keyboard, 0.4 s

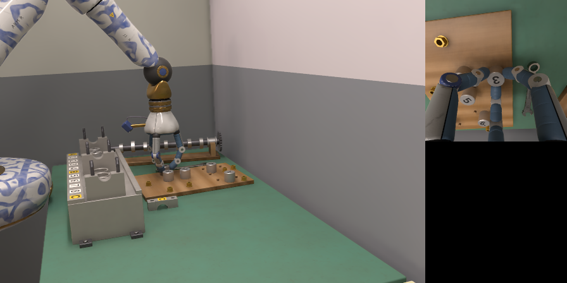R -145 316 1135, 0 100 0, 26 1 96, 23, tips 0 -20 147, 17 10 147, -17 10 146. Base. Camera 353, -1 22 98, 100 4 0

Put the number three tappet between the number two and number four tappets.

> r2 x15 index 1 0 0
